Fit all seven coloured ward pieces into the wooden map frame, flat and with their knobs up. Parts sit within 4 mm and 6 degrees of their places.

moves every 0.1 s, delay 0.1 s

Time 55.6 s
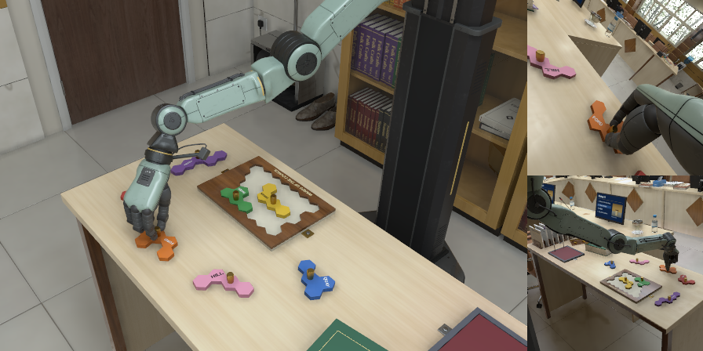C538 R433730496499600500454500411005t519537649i522570651m508552589r486548580e516653565

Rt501510497i501490496m500500496r500500496
R500501500t501514496i502488496
R501497500t501513496m500500496r500500496
R502491501500501499500i502488496m500500496r500500497
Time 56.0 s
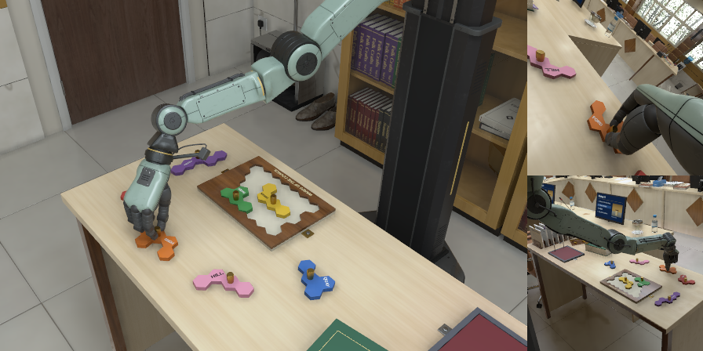C538 R433730496500600500454500411003t519539648i522569650m508552585r486548576e517654565

R505484504m500500496r500500497
R509479507500501500500m500500496r500501497
R514480510500501500500m500500496r500501497
R518482513500502500500
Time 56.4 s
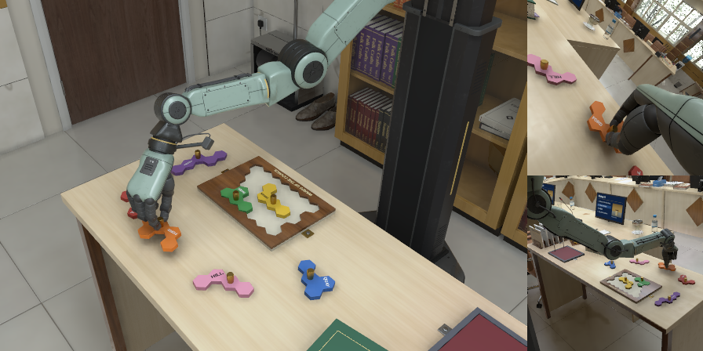C538 R437722499500600500453500412002t519539648i522569650m508553580r486549572e523662568

R520485515m500500497r500501497
R523487517500502500500
R528489521500503499500m500501498r500501498
R532490523500503499500
